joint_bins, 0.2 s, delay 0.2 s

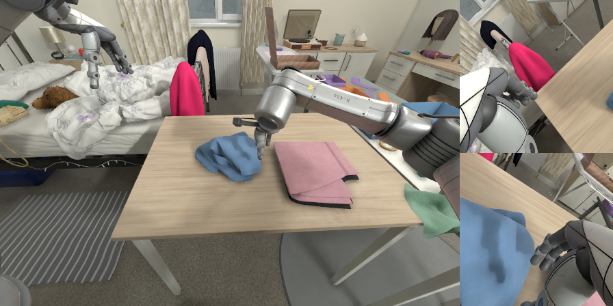R joints 81 37 -60 97 -127 89 -109, 638 -7 860, 0 0 -100, 100 0 0, 53, tips 13 16 134, 25 85 135, 6 86 135, -11 86 131. L joints 59 79 -13 116 82 -102 45, 576 400 1105, 0 0 -100, -100 0 0, 104, tips 9 10 133, 25 -112 135, 6 -113 135, -11 -113 131. Torso joints 549. Base. Camera 139 16 1257, 75 13 -65, 16 -99 0

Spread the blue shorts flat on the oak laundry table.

128 128 128 128 128 128 128 131 128 128 128 128 128 128 128 128 128 128 128 128 128 128 128 128 128 128 128 255 128 128 128 128 128 128 128 128 128 128 128 128 128 128 128 128
